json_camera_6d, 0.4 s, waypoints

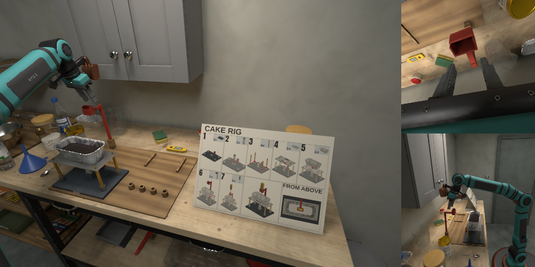R -493 -152 947, 18 67 72, -90 -17 39, 44. Base. Camera 611, -5 -87 -49
{"arm": {"position": [-0.493, -0.152, 0.947], "rotation": [-0.385, 0.722, -0.575, -0.905, -0.171, 0.390], "gripper": 0.044}, "base": [0.000, 0.000, 0.000]}

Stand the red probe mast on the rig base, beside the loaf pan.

{"arm": {"position": [-0.485, -0.153, 0.978], "rotation": [-0.274, 0.757, -0.594, -0.949, -0.114, 0.293], "gripper": 0.044}, "base": [0.000, 0.000, 0.000]}
